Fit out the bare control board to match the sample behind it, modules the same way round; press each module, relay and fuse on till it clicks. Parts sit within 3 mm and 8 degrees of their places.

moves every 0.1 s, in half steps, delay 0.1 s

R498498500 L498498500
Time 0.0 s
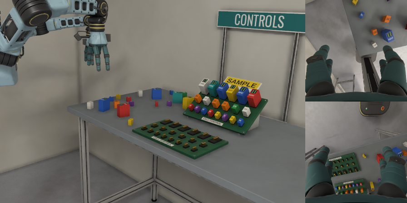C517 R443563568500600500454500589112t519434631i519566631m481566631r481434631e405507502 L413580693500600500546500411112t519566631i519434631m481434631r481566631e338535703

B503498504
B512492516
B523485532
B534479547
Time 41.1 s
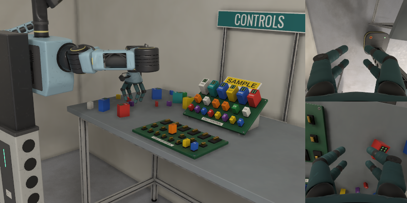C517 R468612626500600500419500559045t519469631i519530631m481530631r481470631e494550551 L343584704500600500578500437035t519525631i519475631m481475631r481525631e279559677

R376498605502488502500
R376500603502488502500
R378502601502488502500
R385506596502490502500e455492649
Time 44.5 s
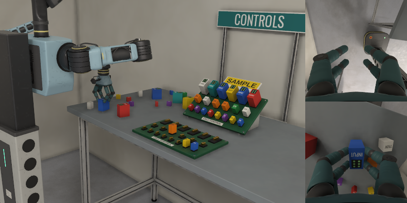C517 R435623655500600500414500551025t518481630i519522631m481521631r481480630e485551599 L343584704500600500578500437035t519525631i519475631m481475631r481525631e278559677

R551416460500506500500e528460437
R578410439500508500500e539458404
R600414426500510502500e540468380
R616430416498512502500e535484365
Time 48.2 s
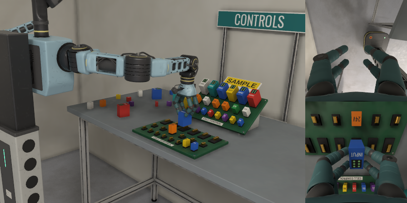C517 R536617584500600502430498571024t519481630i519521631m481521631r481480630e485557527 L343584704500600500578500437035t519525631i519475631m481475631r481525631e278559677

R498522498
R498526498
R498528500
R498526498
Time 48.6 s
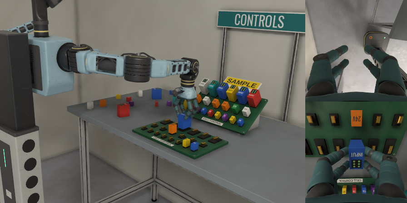C517 R536620584499600502430498571024t519481630i519521631m481521631r481480630e485558527 L343584704500600500578500437035t519525631i519475631m481475631r481525631e278559677

R500522498
hold
Rt500533481i500453465m500452464
hold
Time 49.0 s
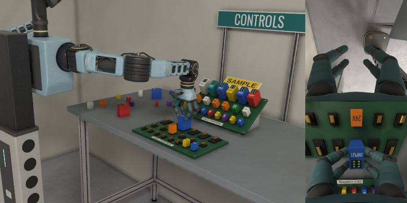C517 R536621584499600502430498571025t519480629i519521630m481521631r481480630e485558527 L343584704500600500578500437035t519525631i519475631m481475631r481525631e278559677

Rt500526487i500461477m500460476r500539477
R498510498t500509497i500485495m500485495r500515495
R498504498t500499500i500501500m500501500r500499500
R498502498t500497500i500503500m500503500r500497500
R500498498t500497500i500503500m500503500
R498484498
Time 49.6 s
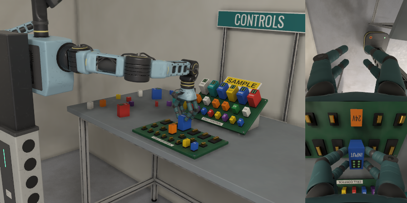C517 R536621584499600502430498571031t519477630i519524631m481524631r481477631e485558527 L343584704500600500578500437035t519525631i519475631m481475631r481525631e279559677

R498466502r500499500
R492450513500504500500
R486446532500512500500t500499501m500501500r500498500
R475452567500534500500
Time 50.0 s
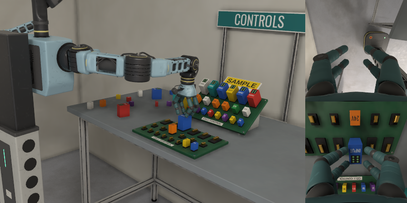C517 R535614587499600503432497573033t519476630i519525631m481525631r481476631e485557528 L343584704500600500578500437035t519525631i519475631m481475631r481525631e278559677

R463466600498560502500t500498501i500501500m500501500
R456482623498582502500m500501500r500499500
R451494633498598502500
R450500637500606500500e530488595
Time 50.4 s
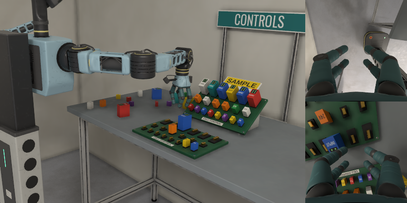C517 R529610606499600501468499595035t519474631i519526631m481526631r481475631e491556539 L344584704500600500578500437035t519525631i519475631m481475631r481525631e278559677

R448504637500608500500e525484600
R448508637502608500500
R450512635502610500500
R450516637502610500500
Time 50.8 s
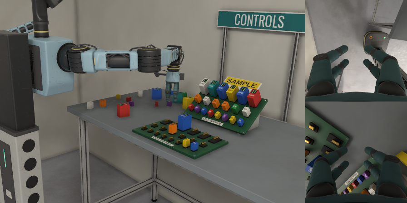C517 R521611630500600501532500595036t519474631i519526631m481526631r481474631e495554557 L343584704500600500578500437035t519525631i519475631m481475631r481525631e278559677

R450520635500610500500
R450524635500608500500
R451528633502608500500
R453532629502604498500e463512632
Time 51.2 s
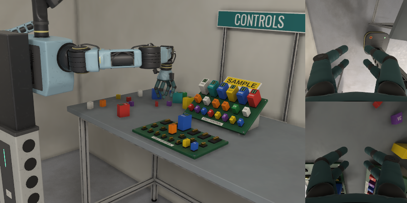C517 R512616656499600499587501549036t519474631i519526631m481526631r481474631e494555580 L343584704500600500578500437035t519525631i519475631m481475631r481525631e278559677

R454536621502594498500e454514625
R462542604502572496500
R469546581502548496500
R481544550
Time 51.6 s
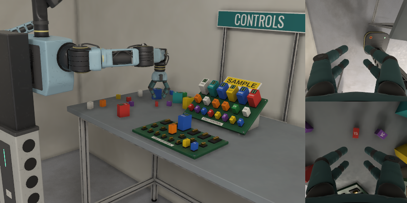C517 R506622673500600499599500512036t519474631i519526631m481526631r481474631e485558599 L343584705500600500578500437035t519525631i519475631m481475631r481525631e278559677

R491538525502510498500
R499524508
hold
hold
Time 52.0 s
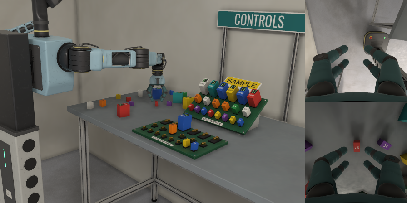C517 R505627676500600500600500507036t519474631i519526631m481526631r481474631e483561604 L343584704500600500578500437035t519525631i519475631m481475631r481525631e278559677

R501500496
hold
R501500496
R505502495
R507506493
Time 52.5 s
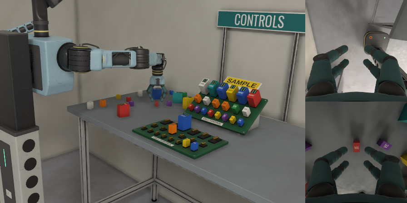C517 R505628676500600500600500508036t519474631i519526631m481526631r481474631e483561603 L343584704500600500578500437035t519525631i519475631m481475631r481525631e278559677

R507518493
R503528494
R501530496
R498526498500502500500t500505500i500495500m500494500r500505500
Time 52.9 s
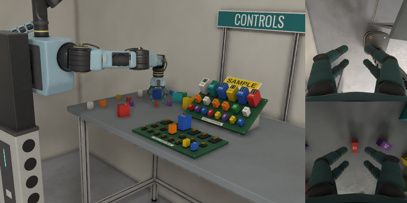C517 R506632676500600500600500508036t519474631i519526631m481526631r481474631e482563604 L343584704500600500578500437035t519525631i519475631m481475631r481525631e278559677

R500516498t500511500i500489500m500488500r500511500
R498510498t500511500i500489500m500488500
Rt500511500i500489500m500489500r500511500
R501500496t500503499i500495499m500494498r500505499
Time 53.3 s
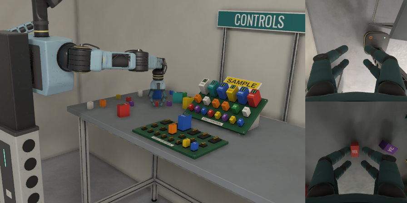C517 R506634676500600500600500507016t519484631i519517631m481516631r481483631e482565604 L343584704500600500578500437035t519525631i519475631m481475631r481525631e278559677

Rt500511495i500483493m500483492r500517493
Rt500519490i500470483m500472483r500527484
Rt500523487i500465477m500469479r500531479
Ri500466478m500475483r500525483
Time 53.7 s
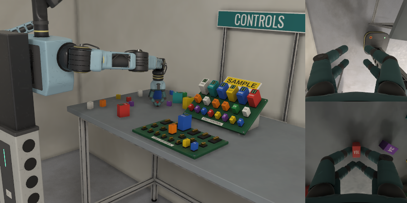C517 R506634676500600500600500507010t519488630i519514630m481505627r481494627e482565604 L343584704500600500578500437035t519525631i519475631m481475631r481525631e278559677

Rt500523488i500466478m500475483r500526483
hold
R501498494i500465478
hold
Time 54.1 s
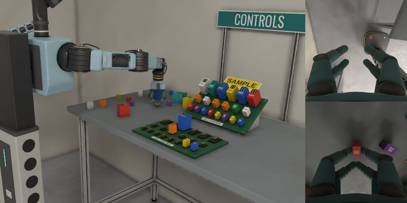C517 R506634675500600500600500507009t519488629i519513630m481504627r481494627e482564604 L343584704500600500578500437035t519525631i519475631m481475631r481525631e278559677

hold
hold
hold
R499482496
R499464490502496500500
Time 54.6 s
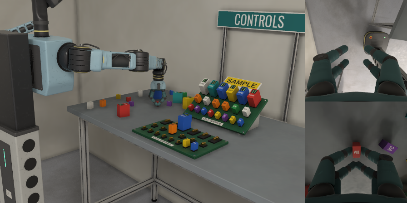C517 R506633675500600500600500507009t519488629i519513630m481504627r481494627e482564604 L343584704500600500578500437035t519525631i519475631m481475631r481525631e278559677

R497448463502484500500
R493442429502466502500e553462420
R487446394500438502500e559462385
R485458369500412502500e554470366
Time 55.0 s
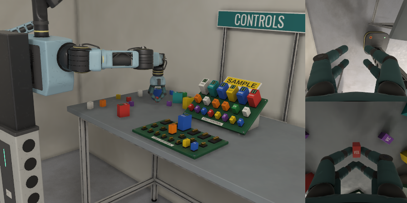C517 R505624666501600501597499524009t519488629i519513630m481504627r481494627e490558591 L343584704500600500578500437035t519525631i519475631m481475631r481525631e278559677

R484468357500394502500e541480354
R485476351500386502500e527488352
R483480351500382502500e513496354
R481484350500382502500e497498350
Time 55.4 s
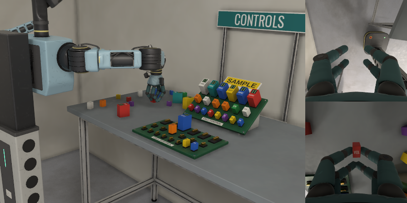C517 R502620642500600503563498578009t519488629i519513630m481504627r481494627e496556564 L343584704500600500578500437035t519525631i519475631m481475631r481525631e278559677

R481486350500382500500
R481490350500384500500
R483492351500384500500
R483496351500384500500
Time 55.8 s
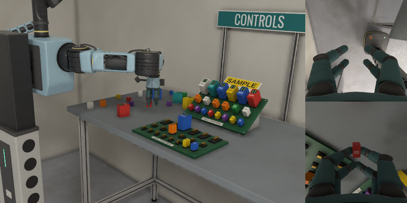C517 R499617617500600504498496600009t519488629i519513630m481504627r481494627e491556538 L343584704500600500578500437035t519525631i519475631m481475631r481525631e278559677

R483502353500386498500t499522489i500465477
R482508357500394498500
R484520375500418498500
R485532397500444500500e423510422
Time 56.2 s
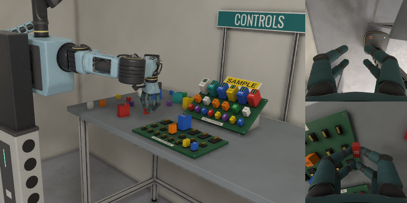C517 R495619590499600505437495577009t518488629i519513630m481504627r481494627e476558516 L343584704500600500578500437035t519525631i519475631m481475631r481525631e278559677

R490540434498470500500e453510458
R494538465
R500526488
hold
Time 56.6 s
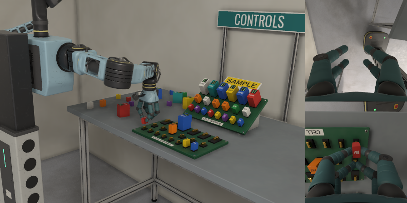C517 R495625584498600504430496571009t518488629i519513630m481504627r481494627e470559510 L343584704500600500578500437035t519525631i519475631m481475631r481525631e278559677

hold
R498500498
hold
hold
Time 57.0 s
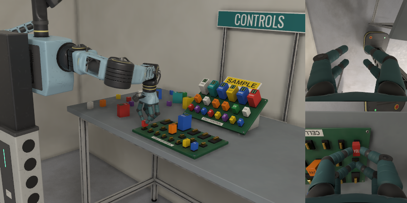C517 R495626584498600504430496571009t518488629i519513630m481504627r481494627e470559511 L343584704500600500578500437035t519525631i519475631m481475631r481525631e278559677

hold
R498500500
R498500502
hold
hold
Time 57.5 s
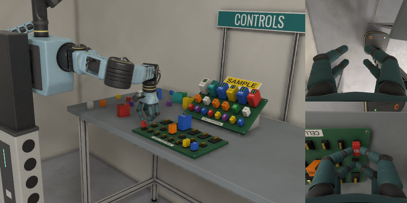C517 R494626584498600504430496571009t518488629i519513630m481504627r481494627e471559511 L343584704500600500578500437035t519525631i519475631m481475631r481525631e278559677

hold
Rt501521489i499465476
hold
hold
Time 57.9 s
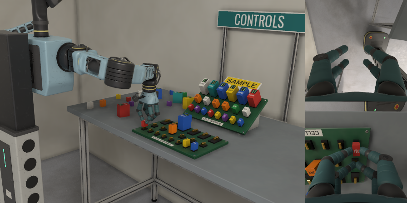C517 R494626584498600504430496572009t519488629i519513630m481504627r481494627e471559511 L343584704500600500578500437035t519525631i519475631m481475631r481525631e278559677

hold
R498496500496502501500
R498492500494506501500
R498494500494506501500
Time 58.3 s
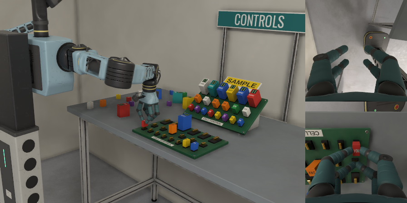C517 R494625585498600502432497573009t519488629i519513630m481504627r481494627e471559512 L343584704500600500578500437035t519525631i519475631m481475631r481525631e278559677

R500502500
R498512498
R498520498
R498524498
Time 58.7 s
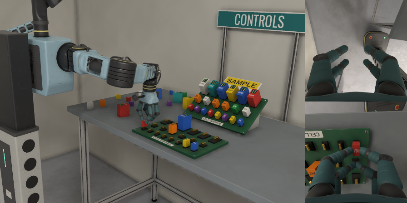C517 R494626585497600501432498574009t519488629i519513630m481504627r481494627e472559512 L343584704500600500578500437035t519525631i519475631m481475631r481525631e278559677

R498528498
R500526498
hold
hold
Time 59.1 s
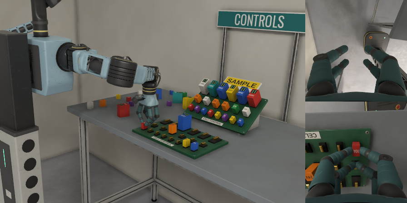C517 R494629585497600500432498574009t519488629i519513629m481504627r481494627e473559513 L343584704500600500578500437035t519525631i519475631m481475631r481525631e278559677

Rt500523488i500466478
hold
Rt500518492i500473486m500480488r500520488
R500508498t500506498i500490497m500493497r500507497
R500504498t500499500i500501500m500501500r500499500
R500502498t500497500i500502500m500502500r500498500
R498498498
R498480498
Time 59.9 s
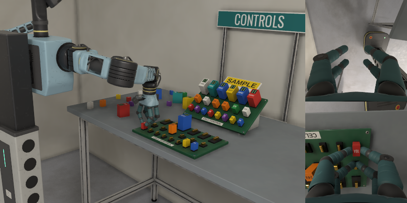C517 R494629585497600501432498574015t519485629i519516630m481507628r481492628e473559513 L343584704500600500578500437035t519525631i519475631m481475631r481525631e278559677

R496460499t500494501i500505500m500508501r500492501
R488438513t500492501i500510500m500514502r500487502
R476426531500498500500t500492502i500509501m500515503r500486503
R453432567t500495501m500512502r500489502
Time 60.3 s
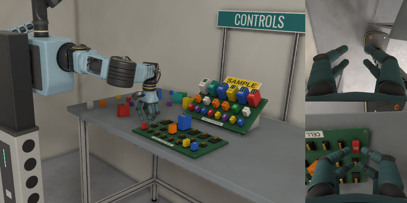C517 R493622586498600501432498574026t519479630i519522630m481515629r481484629e473559513 L343584704500600500578500437035t519525631i519475631m481475631r481525631e278559677

R433450598500496500500t500497501
R416474622500494500500t500498500m500504501
R409488631500494500500r500498500
R404498635500494500500e577482655 Le500500502
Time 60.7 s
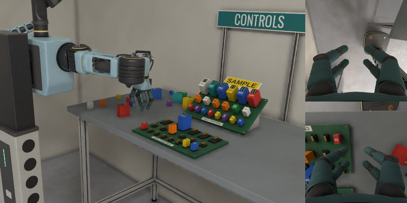C517 R483614603498600500431499572034t519475631i519525631m481524631r481476631e486557529 L343584704500600500578500437035t519525631i519475631m481475631r481525631e278559677

R404502637502494500500m500501500
R404504637502494500500r500499500
R402506635502494500500
R402506635502494500500e499490681
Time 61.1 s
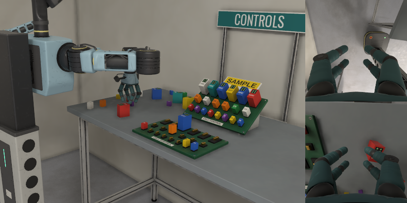C517 R467614626499600499428500570035t519475631i519525631m481525631r481475631e495554559 L343584704500600500578500437035t519525631i519475631m481475631r481525631e278559677

R402508635502494500500
R404508637504494501500
R404512635504494501500
R407514631504494501500
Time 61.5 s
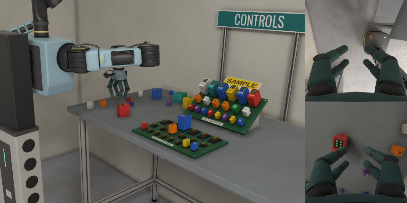C517 R449616653499600499425500567035t519475631i519525631m481525631r481475631e490554589 L343584704500600500578500437035t519525631i519475631m481475631r481525631e278559677

R412520624e423510631
R422528607504496499500
R439536585
R461538555
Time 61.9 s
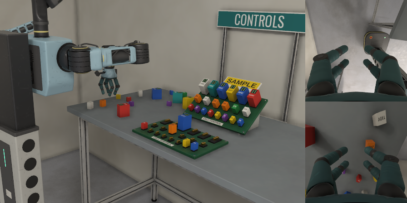C517 R436620673500600499424501565035t519475631i519525631m481525631r481475631e478556610 L343584705500600500578500437035t519525631i519475631m481475631r481525631e278559677

R478536527
R493524511
R498514502
hold
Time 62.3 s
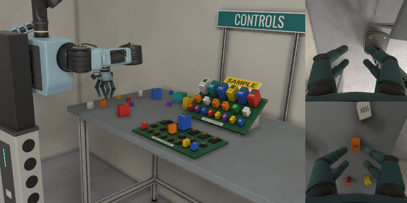C517 R433625677500600500424500565035t519475631i519525631m481525631r481475631e474559613 L343584704500600500578500437035t519525631i519475631m481475631r481525631e278559677

hold
hold
hold
hold
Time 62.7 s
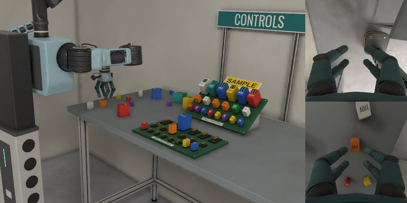C517 R433625677500600500424500565035t519475631i519525631m481525631r481475631e474559613 L343584704500600500578500437035t519525631i519475631m481475631r481525631e278559677

R502498496
hold
R502498496
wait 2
R501514496
R499528496500498502500
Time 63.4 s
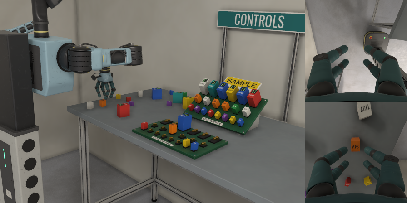C517 R433625677500600500424500565035t519475631i519525631m481525631r481475631e475559613 L343584704500600500578500437035t519525631i519475631m481475631r481525631e278559677

R499534496
R499528496t500506500i500494500m500494500r500505500
R501516496t500512500i500488500m500488500r500511500
R500508498t500512500i500488500r500511500
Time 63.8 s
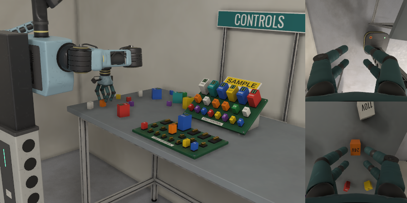C517 R433630677499600500423499564030t519477631i519523631m481523631r481476631e474562613 L343584704500600500578500437035t519525631i519475631m481475631r481525631e278559677

Rt500502499i500496499m500496499r500504499
Rt500510495i500483492m500485493r500516493
Rt500520489i500468482m500472483r500528484
Rt500527485i500461474m500465476r500535477
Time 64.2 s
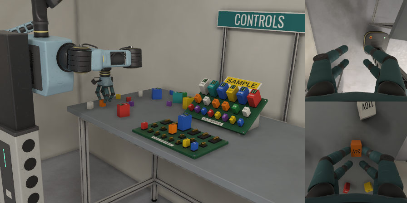C517 R433631677499600500423499564017t519484630i519516630m481510628r481490628e474562613 L343584704500600500578500437035t519525631i519475631m481475631r481525631e278559677

Rt500526486i500462475m500475482r500525482
R501496496i500461474m500474482r500525482
R502482496
R507464493
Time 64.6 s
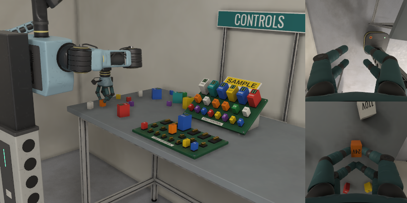C517 R433631677499600500423499564015t519485629i519516630m481505626r481495626e474562613 L343584704500600500578500437035t519525631i519475631m481475631r481525631e278559677

R531448482e523468481
R561444467500502500500
R597450450
R625460435500504500500
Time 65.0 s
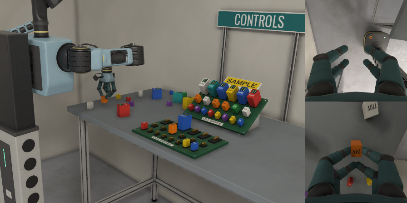C517 R441622672499600501424499564015t519485629i519516630m481504626r481495626e481557606 L343584704500600500578500437035t519525631i519475631m481475631r481525631e279559677

R641468423
R642476415498506500500e561488383
R637480407498506500500e550484381
R630482398498506498500
